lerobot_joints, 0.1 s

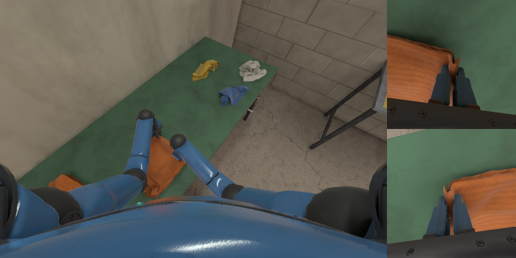R joints -42 10 80 -5 -90 -10, 405 56 898, 6 -5 -100, -79 61 -8, 12. L joints 2 15 74 3 -85 -130, 540 219 897, 6 -5 -100, 79 -61 8, 12. Torso joints 840. Base. Head 0 60. Camera 97 0 1749, 50 0 -87, 0 -100 0
{"right_j1.pos": -42.3, "right_j2.pos": 10.3, "right_j3.pos": 80.4, "right_j4.pos": -4.5, "right_j5.pos": -89.7, "right_j6.pos": -9.7, "right_grip.pos": 13, "left_j1.pos": 1.9, "left_j2.pos": 14.9, "left_j3.pos": 74.0, "left_j4.pos": 3.0, "left_j5.pos": -85.4, "left_j6.pos": -130.1, "left_grip.pos": 12, "t1.pos": 840.2, "forward.pos": 0.0, "left.pos": 0.0, "turn_left.pos": 0.0, "pan.pos": -0.1, "tilt.pos": 60.2}

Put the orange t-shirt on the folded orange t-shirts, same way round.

{"right_j1.pos": -44.3, "right_j2.pos": 9.8, "right_j3.pos": 85.5, "right_j4.pos": -9.1, "right_j5.pos": -94.1, "right_j6.pos": -8.4, "right_grip.pos": 7, "left_j1.pos": 3.3, "left_j2.pos": 12.7, "left_j3.pos": 81.7, "left_j4.pos": 6.1, "left_j5.pos": -87.6, "left_j6.pos": -131.2, "left_grip.pos": 7, "t1.pos": 840.3, "forward.pos": -0.1, "left.pos": 0.1, "turn_left.pos": 0.0, "pan.pos": -0.1, "tilt.pos": 60.2}
